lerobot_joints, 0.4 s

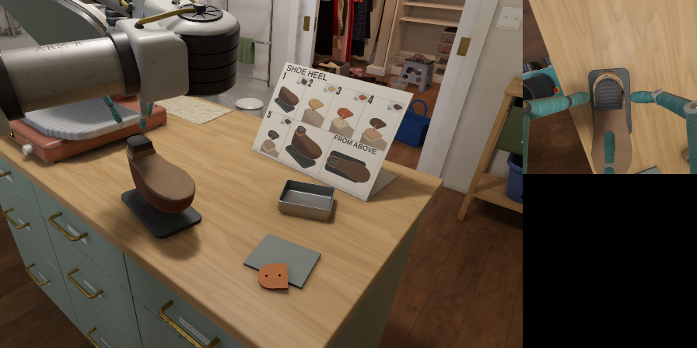R joints 93 25 -79 112 97 -101 133, 501 1 217, 0 0 -100, 69 -72 0, 63, tips 0 -38 199, 33 19 199, -33 19 199. Torso joints 428. Base. Camera 44 -702 543, 69 51 -51, 61 -79 4
{"j1.pos": 93.3, "j2.pos": 25.4, "j3.pos": -78.8, "j4.pos": 111.9, "j5.pos": 96.9, "j6.pos": -100.8, "j7.pos": 133.4, "grip.pos": 36, "thumb_x.pos": 0.0, "thumb_y.pos": -37.8, "thumb_z.pos": 199.5, "index_x.pos": 32.7, "index_y.pos": 19.2, "index_z.pos": 199.3, "middle_x.pos": -33.0, "middle_y.pos": 18.6, "middle_z.pos": 199.3, "t1.pos": 427.6, "forward.pos": 0.0, "left.pos": 0.0, "turn_left.pos": 0.0}

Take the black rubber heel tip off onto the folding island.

{"j1.pos": 90.4, "j2.pos": 25.3, "j3.pos": -80.8, "j4.pos": 112.7, "j5.pos": 93.3, "j6.pos": -98.8, "j7.pos": 129.8, "grip.pos": 36, "thumb_x.pos": 0.0, "thumb_y.pos": -37.9, "thumb_z.pos": 199.5, "index_x.pos": 32.5, "index_y.pos": 18.9, "index_z.pos": 199.3, "middle_x.pos": -33.2, "middle_y.pos": 18.6, "middle_z.pos": 199.3, "t1.pos": 427.6, "forward.pos": 0.0, "left.pos": 0.1, "turn_left.pos": 0.0}
